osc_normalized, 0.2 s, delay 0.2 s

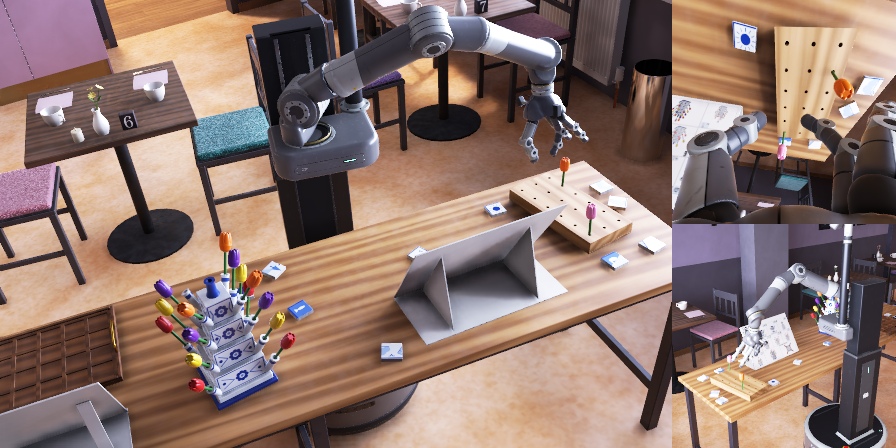R 155 662 212, 21 1 -98, -28 96 -5, 47, tips 0 -36 176, 30 119 162, 0 34 178, -30 124 157. Base. Camera 1730 -144 1296, -79 9 -60, 19 98 -10

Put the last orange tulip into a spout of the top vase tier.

[-0.110, 0.224, -0.080, 0.027, 0.003, 0.023, 0.39, 0.000, 0.000, 0.000, 0.000, 0.000, 0.000, 0.000, 0.000, 0.000, 0.000, 0.000, 0.000, 0.000, 0.000, 0.000]
